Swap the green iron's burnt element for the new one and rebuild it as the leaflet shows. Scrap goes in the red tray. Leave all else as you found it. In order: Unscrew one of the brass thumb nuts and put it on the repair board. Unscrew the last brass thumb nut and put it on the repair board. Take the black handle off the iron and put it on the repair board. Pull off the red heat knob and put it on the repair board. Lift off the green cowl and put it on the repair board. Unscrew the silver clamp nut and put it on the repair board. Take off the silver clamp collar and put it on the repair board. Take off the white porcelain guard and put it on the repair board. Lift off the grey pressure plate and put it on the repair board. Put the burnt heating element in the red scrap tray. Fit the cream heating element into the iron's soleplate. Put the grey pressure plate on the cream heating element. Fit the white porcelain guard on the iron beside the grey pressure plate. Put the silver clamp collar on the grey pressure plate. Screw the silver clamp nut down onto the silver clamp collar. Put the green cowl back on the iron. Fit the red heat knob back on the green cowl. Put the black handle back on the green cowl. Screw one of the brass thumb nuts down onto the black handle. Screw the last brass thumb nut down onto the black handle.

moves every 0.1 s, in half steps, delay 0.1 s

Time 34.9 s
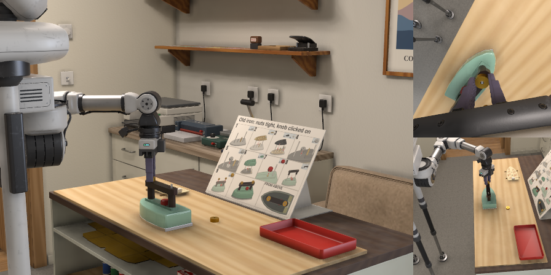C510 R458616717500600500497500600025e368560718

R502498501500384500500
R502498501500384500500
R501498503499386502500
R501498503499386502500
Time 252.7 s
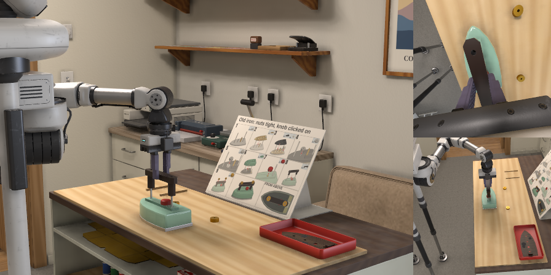C510 R467612706500600500579500561025e378553720

R500530500
R498528499
R500522500
R500514500
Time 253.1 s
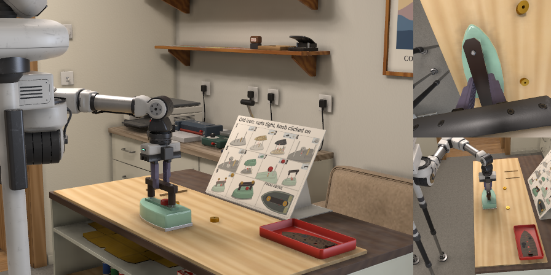C510 R467619706500600500579500561025e378556720

hold
hold
R500502500500500500517
hold
hold
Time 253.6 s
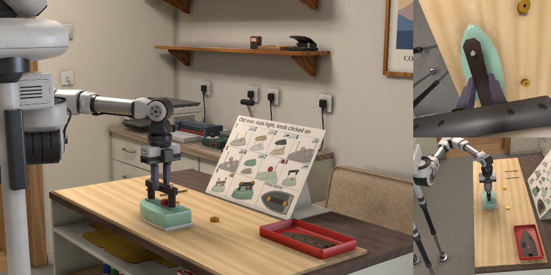C510 R467620706500600500579500561025e378557721

hold
hold
hold
R500494500
R500470500
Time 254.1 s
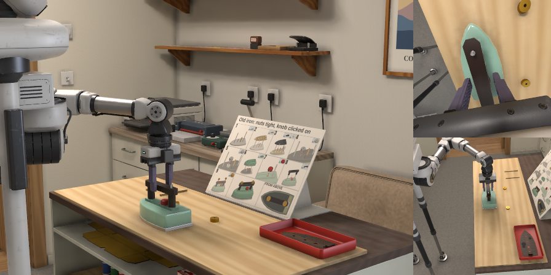C510 R467620706500600500579500561042e378557721

R501446506
R506442535
R511456570500500500497
R518484596
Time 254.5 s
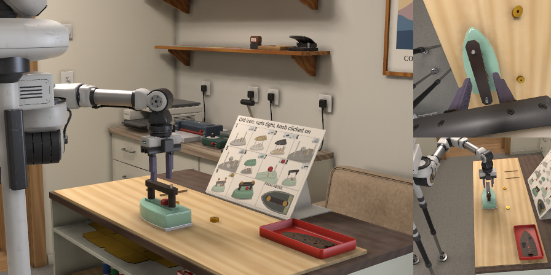C510 R467611709500600500579500561042e378553720

R518510603500500500496
R518532603
R517546600
R515562589
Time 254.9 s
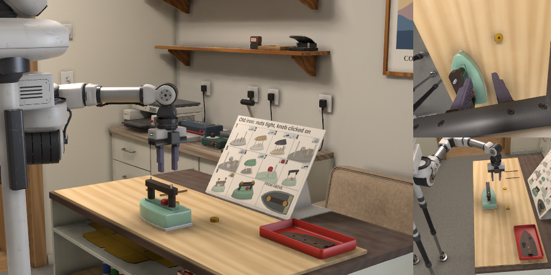C510 R470611729500600500579500561038e381555721

R514574577
R510578557
R507576540
R503566524
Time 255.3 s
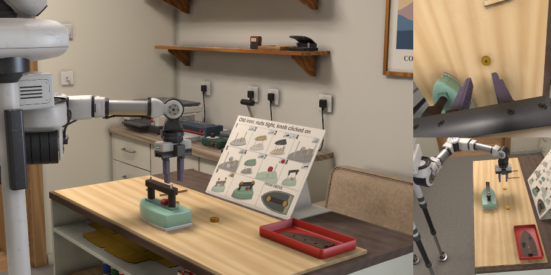C510 R473625746500600500579500561038e387563723

R503554514
R502538504
R502524501
R500512500
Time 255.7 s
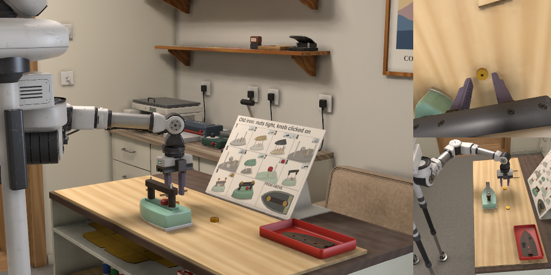C510 R473637749500600500579500561038e388569724

hold
hold
hold
R500516500
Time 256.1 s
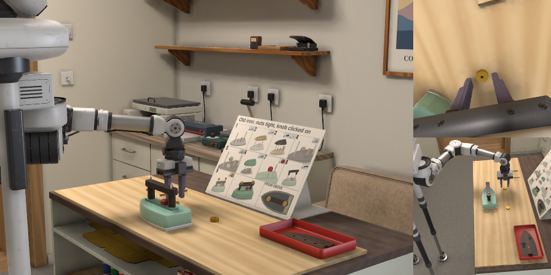C510 R473638749500600500579500561038e388570724

R500528500
R500530500
R500518500
R500510500
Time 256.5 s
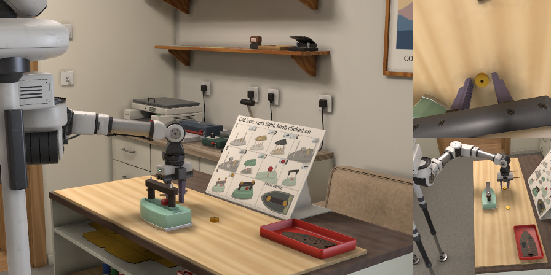C510 R473643749500600500579500561038e388572724

hold
hold
R500500500500500500478
hold
hold
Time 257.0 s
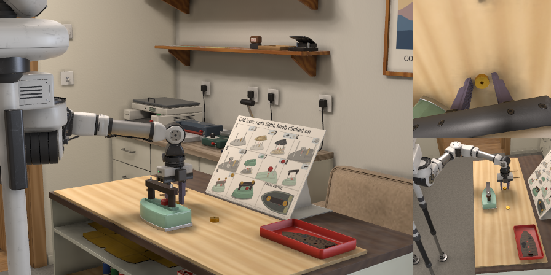C510 R473644749500600500579500561038e389572724

hold
hold
hold
R500498500500500500492
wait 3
R500482500
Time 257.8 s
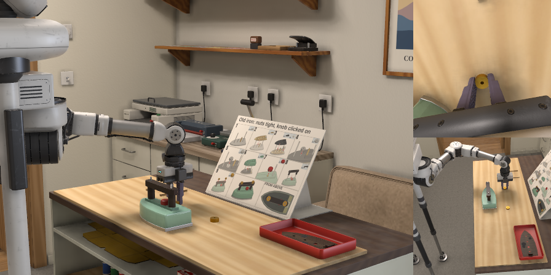C510 R473644749500600500579500561023e389572724

R500462500500494500500
R499446497500460500500
R497442493499422502500
R495442489499402502500
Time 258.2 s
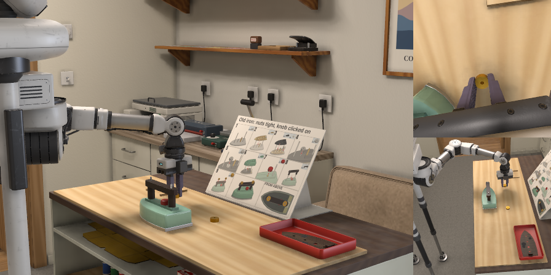C510 R473636749500600500566499575023e388569724

R491444484500398500500e488474497
R488448478500396500500e480470494
R486450474499396502500e483466493
R485452468499396502500
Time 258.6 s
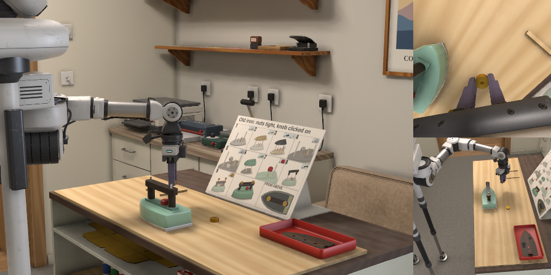C510 R471624745500600500499500600023e385562723

R484456466500396500500
R481460463500396500500
R481462461499398502500
R478466457499398502500
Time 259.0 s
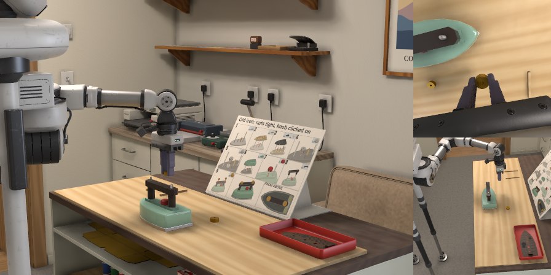C510 R468615738500600501431500573023e381554721

R477470456499396502500
R475474455500396500500
R476478453500396500500e474462481
R477484448499398502500e473484487
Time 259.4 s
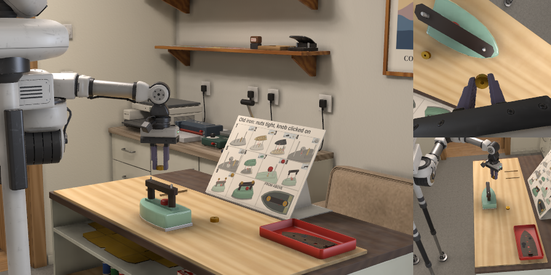C510 R463609728500600501400500507023e376545717

R477490451497398501500e473498490
R480504458499406502500e478494490
R482514469499420502500
R491518482500452500500
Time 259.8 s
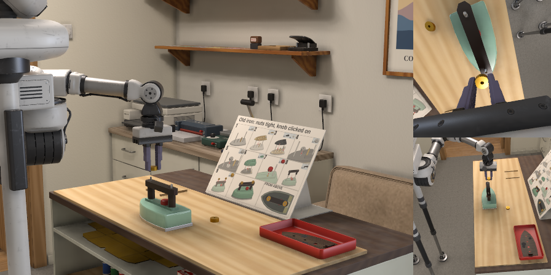C510 R459609719500600500419500442023e370542714

R497514493
hold
R502502501
R500500500500500500500
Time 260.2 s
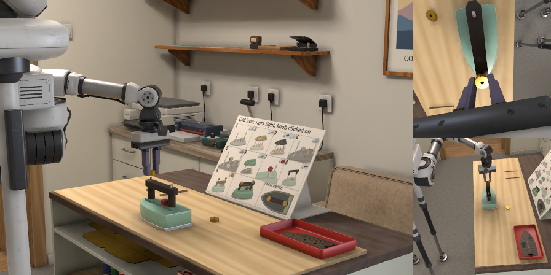C510 R458611717500600500428500431023e369541714

R500500500
hold
R499502502
R499504502
R499508502
R500510500
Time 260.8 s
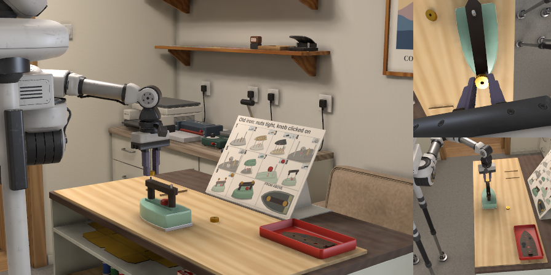C510 R458612717500600500428500431023e369541714

R500512500
R500512500
R500512500
R500512500
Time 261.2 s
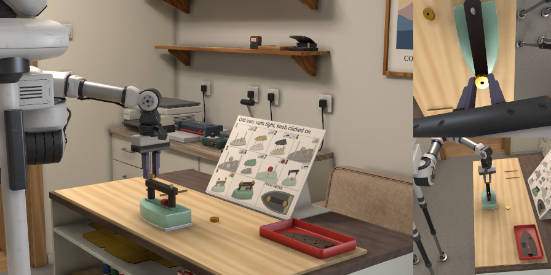C510 R458614717500600500428500431023e370542714

hold
hold
R502502501500548500500
R501502503500596500500
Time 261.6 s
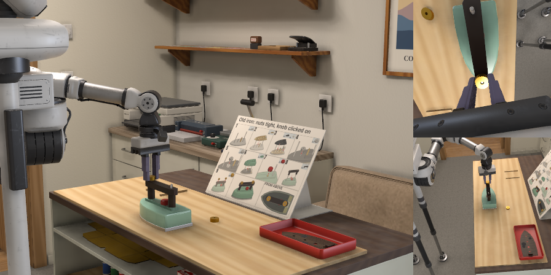C510 R458615717500600500426500433023e370543714

R501502503500620500500
R501502503501622498500
R502502501499622497500
R502502501498622499500
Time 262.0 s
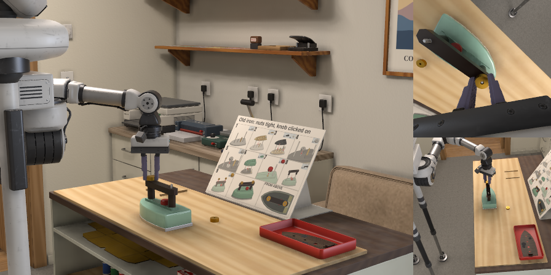C510 R458615717500600500401500510023e369548716

R502502501499622497500
R502502501499622497500
R502502501501622498500
R502502501499622497500
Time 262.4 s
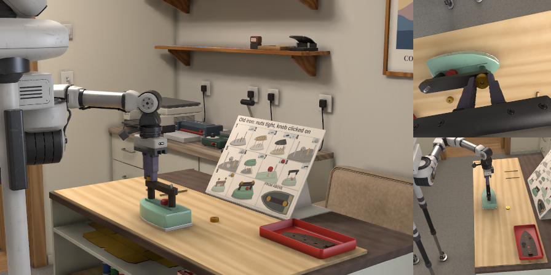C510 R458615717499600500444500583023e369553717

R502502501499624497500
R502502501499624497500e499532504
R502502501498622499500
R502502501498622499500
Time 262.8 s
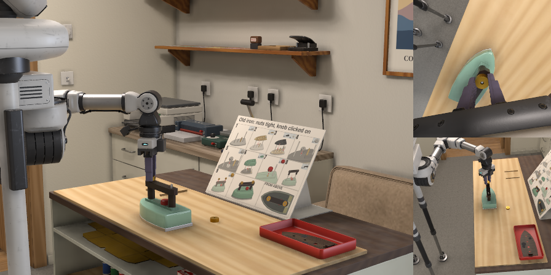C510 R458615717500600500528500596023e369559718

R502502501499622497500
R502502501499622497500
R502502501498622499500
R502502501500622500500
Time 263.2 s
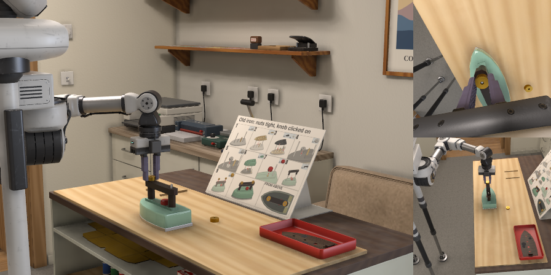C510 R458615717500600500591500541023e369563718

R502502501500622500500
R500502500498622499500
R500502500499622497500
R500502500499622497500
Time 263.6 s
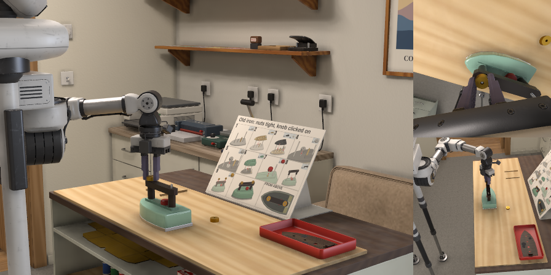C510 R458615717500600500590500456023e369566719

R500502500500622500500
R500502500500614500510
R500500500500572500509
R500498500500520500500
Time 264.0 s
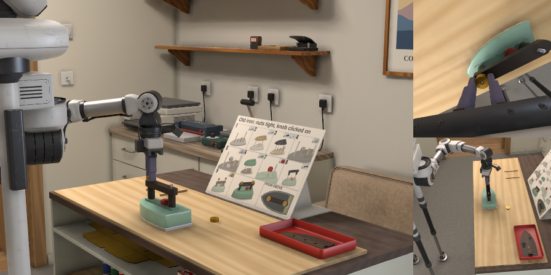C510 R458615717500600500529500404023e370569719

R500498500500456500500
R500498500500408500500
R500500500500384500500e498492499
R500500500500380500500
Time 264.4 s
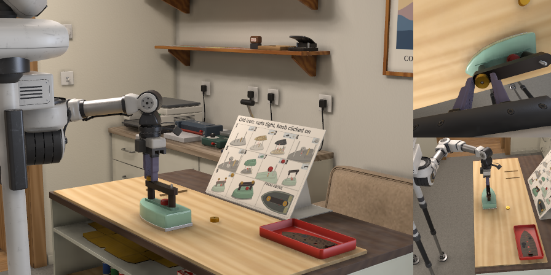C510 R458615717500600500563500422032e369568719

R500500500500378500500
R500500500499378502500
R500500500499378502500
R500500500500378500500
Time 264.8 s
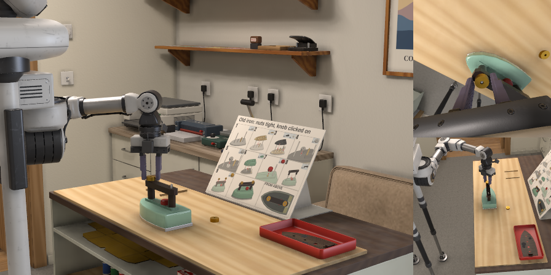C510 R458615717500600500600500498032e369565719

R500500500500378500500e497488498
R500500500500380500500
R500500500500380500500
R500500500500378500500
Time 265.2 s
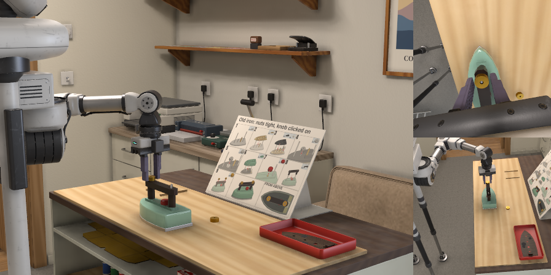C510 R458615717500600500566500575032e369562718

R500500500500378500500
R500500500499378502500
R500500500499378502500e499482497
R500500500500378500500
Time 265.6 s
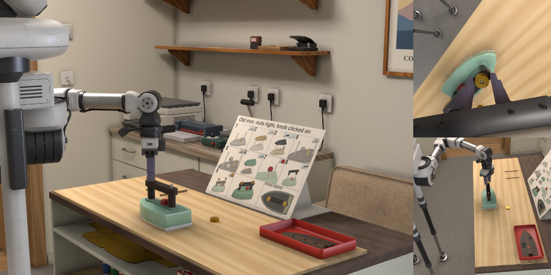C510 R458615717500600500484500599032e369557718

R500500500500380500500
R500498500500380500500
R500498500500378500500
R500500500501378503500e503474495
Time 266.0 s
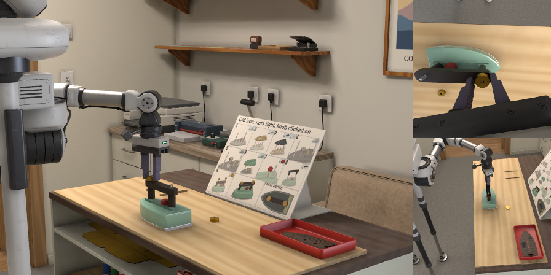C510 R458615717500600500414500552032e369552717

R500500500499378502500
R500500500500378500500
R499500502500378500500
R500500500499388502484
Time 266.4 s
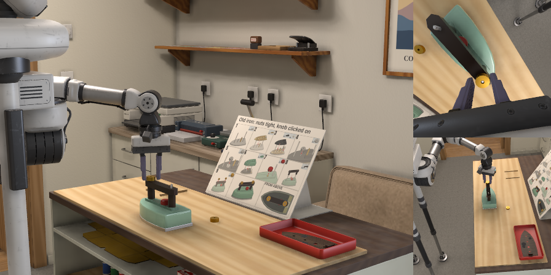C510 R458615717500600500406500467032e369546715

R500500500499428502500
R500500500500472500500
R500500500
hold
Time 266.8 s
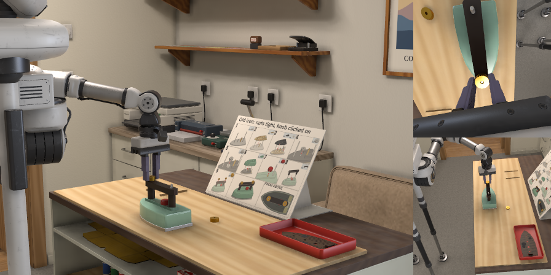C510 R458615717500600500428500431025e370541714

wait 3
R502500501501548498500
R502500501501596498500e496532509
R502500501501620498500
R502500501501622498500
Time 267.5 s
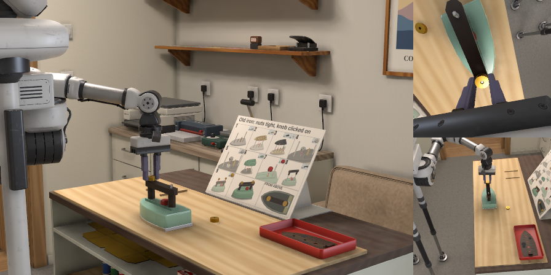C510 R458615717500600500410499457025e370544715

R502500501501622498500
R502500501499622497500
R502500501499622497500
R502500501499622497500
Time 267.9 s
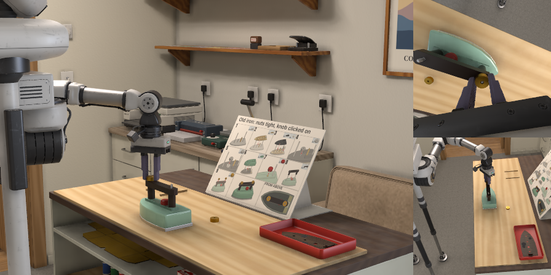C510 R458615717499600500409499542025e369550716

R502500501499622497500
R502500501499622497500
R502500501499622497500
R500500500498620499500
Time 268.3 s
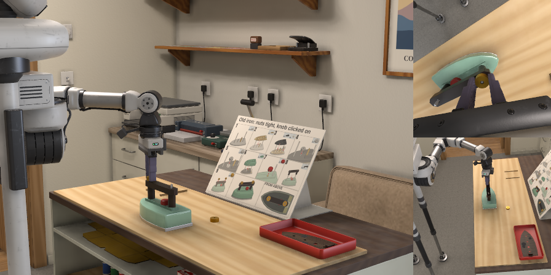C510 R458615717500600500474500597025e369556717

R500500500498620499500
R500500500498622499500
R502500501500622500500
R502500501500622500500
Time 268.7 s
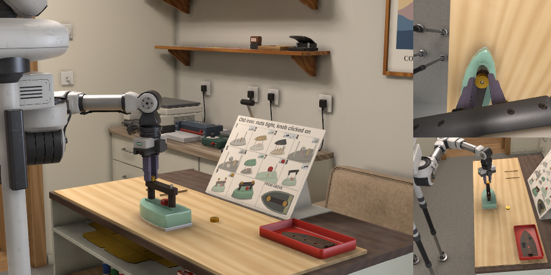C510 R458615717500600500557500582025e369560718

R502500501501622498500
R502500501499622497500e501528503
R502500501498622499500
R502500501499622497500
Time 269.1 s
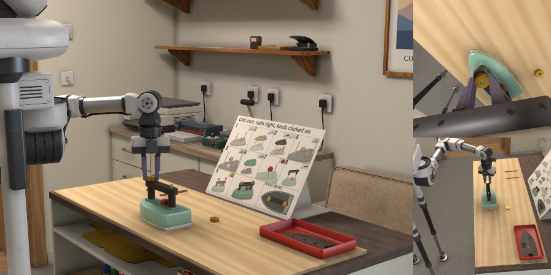C510 R458615717500600500600500509025e369565719

R502500501501620498500
R502500501501620498500
R502500501501622498500
R500500500499614497510
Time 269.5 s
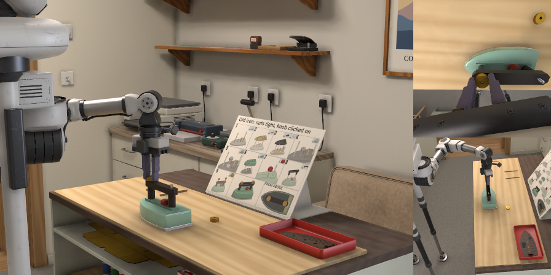C510 R458615717500600500571500430025e370568719

R500500500499574497507
hold
R500500500500504500500
R500500500500492500500
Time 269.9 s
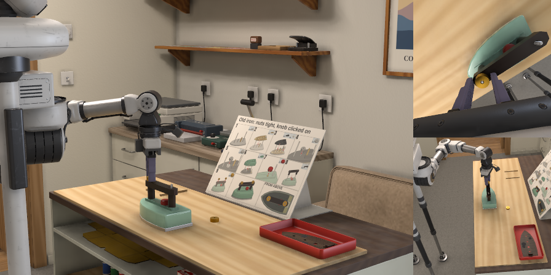C510 R458615717500600500524500403035e369569719

R502500501500452500500
R500500500500408500500
R500500500499384502500e500494500
R500500500499378502500
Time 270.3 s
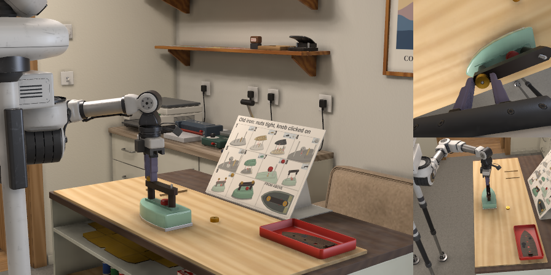C510 R458615718500600500554500416032e369568719

R500500500499378502500
R500500500500378500500
R500500500500378500500
R500500500499378502500
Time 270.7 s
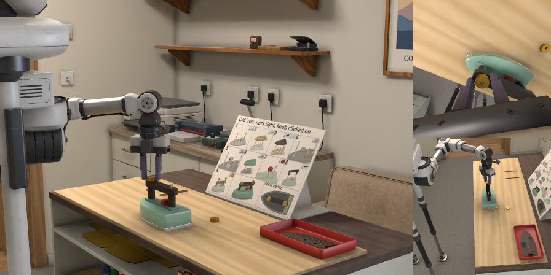C510 R458615718500600500599500488032e369566719

R500500500499380502500
R500500500500380500500
R500500500502378501500
R500500500500378500500e499486497
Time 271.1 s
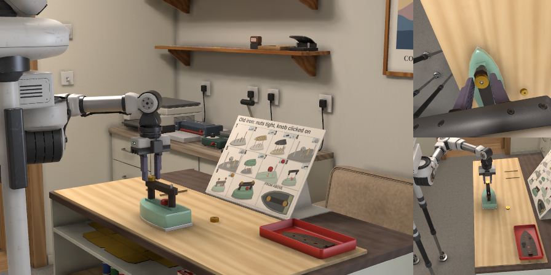C510 R458615718500600500574500568032e369562718

R500500500500378500500
R500500500500378500500
R500498500500380500500
R500500500499380502500
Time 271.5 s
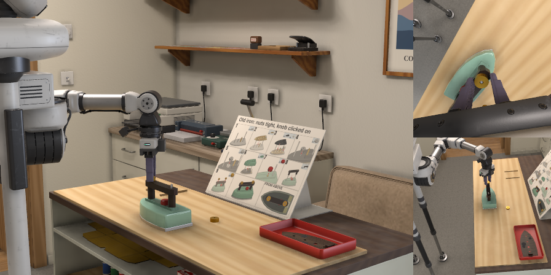C510 R458615718500600500495500600032e369558718

R500500500499378502500
R500500500500378500500e501480496
R500500500500378500500
R500500500500378500500
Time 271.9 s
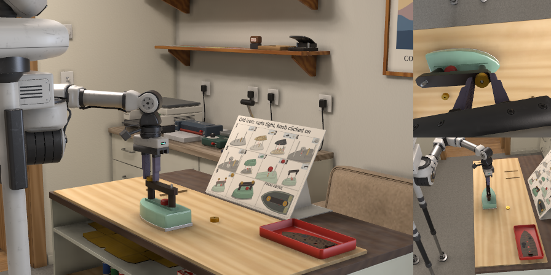C510 R458615717500600500420500560032e369553717

R500500500499378502500
R500500500499380502500
R500500500500380500500e503474492
R500498500502386501484
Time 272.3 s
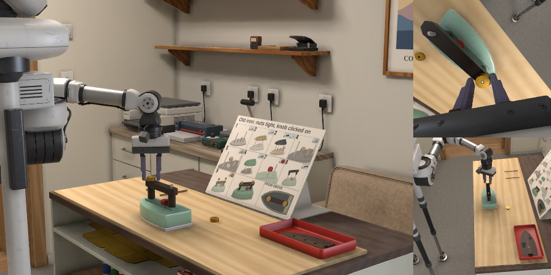C510 R458615717500600499402500478032e369547715

R500498500500426500500
R500500500
R500502500500496500500
hold
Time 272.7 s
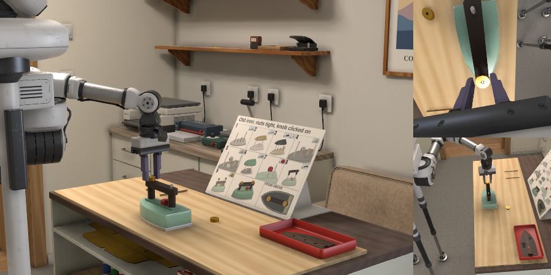C510 R458615717500600500428500431028e369543714

hold
hold
hold
R502500501500548500500
R502500501500596500500
